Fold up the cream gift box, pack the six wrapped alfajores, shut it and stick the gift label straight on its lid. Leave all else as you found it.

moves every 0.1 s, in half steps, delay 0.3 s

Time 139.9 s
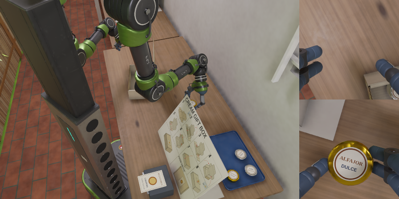C548 R543732454474595480436498576049t500467645i512533647m488534646e487665413 L449722570506593535595506468069t500544645i512457647m488458647e397665475

R363464496516456500500
R362468502516456500500
R362476507517456501500
R361486513517456504500
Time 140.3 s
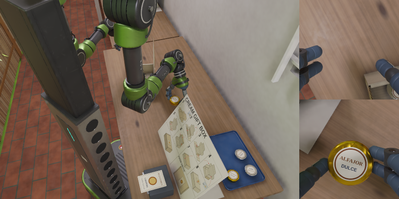C548 R519726456482596481417495556049t500467645i512533647m488534646e477664396 L449722570506593535595506468069t500544645i512457647m488458647e397665476

R362500523515454505500
R365510536512454505500
R378518557505454503500
R393522581498456501500
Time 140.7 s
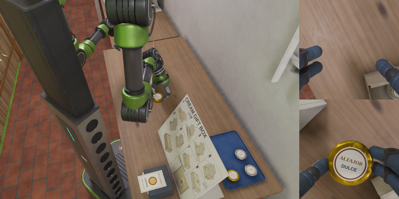C548 R498722458487598485407492535049t500467645i512533647m488534646e480662386 L449722570506593535595506468069t500544645i512457647m488458647e397665476

R416522605492456497500
R440518624488458492500
R470514634487460490500
R493510637485462489500
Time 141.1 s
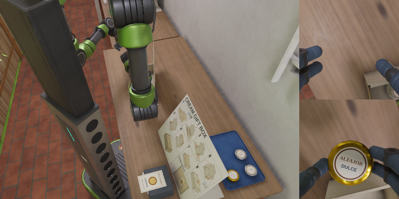C548 R478724467490598486401491508049t500467645i512533647m488534646e486664392 L449721570506593535595506468069t500544645i512457647m488458647e397665476

R519508633487462488500
R534504623487464488500
R530500585492474491500
hold
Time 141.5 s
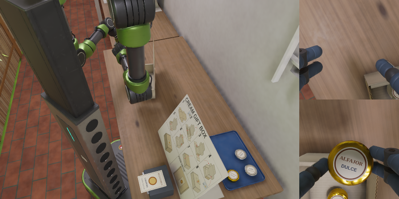C548 R471728489500597476401495484049t500467645i512533647m488534646e479665418 L449722570506593535595506468069t500544645i512457647m488458647e397665476

hold
hold
hold
R500500497
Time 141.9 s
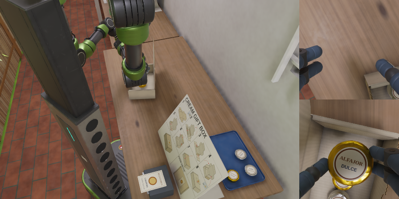C548 R476728506510595470406499467049t500467645i512533647m488534646e475661434 L449722570506593535595506468069t500544645i512457647m488458647e397665476

hold
R500518500
R502550499
R502580499
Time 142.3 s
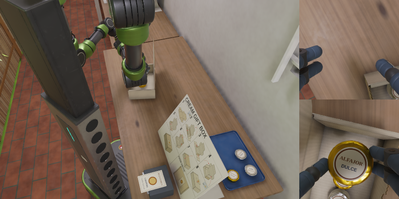C548 R476728506510595471406500467049t500467645i512533647m488534646e475661434 L449722570506593535595506468069t500544645i512457647m488458647e397665476

R503594497
R502594499502500499500
R500590497
R499576498
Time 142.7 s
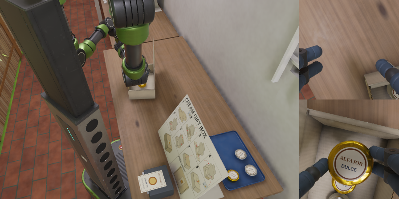C548 R477736506510595470406500467049t500467645i512533647m488534646e475661436 L449722570506593535595506468069t500544645i512457647m488458647e397665476

R500560497
R500538497
hold
hold
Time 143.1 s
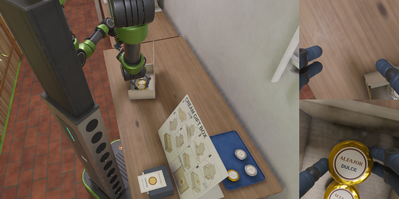C548 R477752506511595470405500467049t500467645i512533647m488534646e473658443 L449722570506593535595506468069t500544645i512457647m488458647e397665476

hold
hold
hold
hold
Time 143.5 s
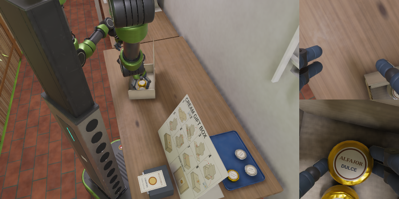C548 R477757506510595471406500467049t500467645i512533647m488534646e472656447 L449722570506593535595506468069t500544645i512457647m488458647e397665476

R502500496
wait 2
Rt500505499i500496499m500495499
Rt500501500i500499500m500499500
Rt500499500i500502500m500502500
Rt500498500i500503500m500503500
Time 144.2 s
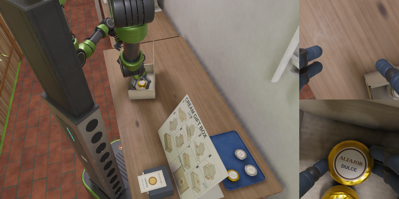C548 R477757506510595471406500467049t500467645i512533647m488534646e472656446 L449722570506593535595506468069t500544645i512457647m488458647e397665476

Rt500497500i500504500m500504500
Rt500492500i500507500m500508500
Rm500509500
Rm500508501
Rt500498501m500506501
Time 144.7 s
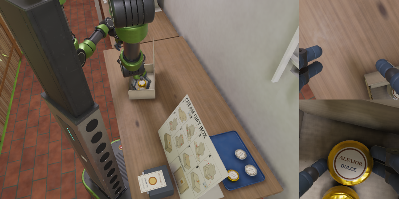C548 R477757506510595471406500467055t500464645i512537647m488536646e472656446 L449722570506593535595506468069t500544645i512457647m488458647e397665476

hold
Rm500504500
R500498497m500503500
R500474497
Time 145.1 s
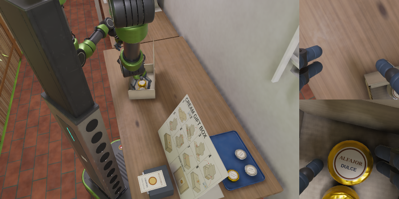C548 R477757506510595471406500467068t500457646i512541647m488544647e472656446 L449722570506593535595506468069t500544645i512457647m488458647e397665476

R502428499
R502388499500500500500m500497500
R502368496m500496500
R492382475501506502500m500496500
R476414441507516505500
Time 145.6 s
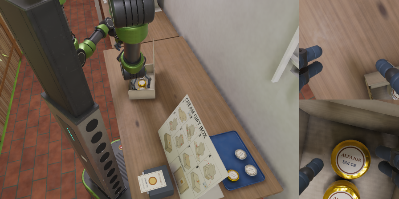C548 R477750506510595471406500467069t500457646i512541647m488546647e473658443 L449722570506593535595506468069t500544645i512457647m488458647e397665476

R466452405509526508500
R467478378513532510500
R482488365513536510500
R502488361515538508500
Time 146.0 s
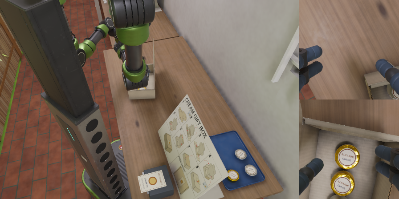C548 R475731501507596473404500472067t500457646i512541647m488542647e476662431 L449722570506593535595506468069t500544645i512457647m488458647e397665476

R530484366512538508500
R555478377511540507500
R581476394508540503500
R598474414504542499500
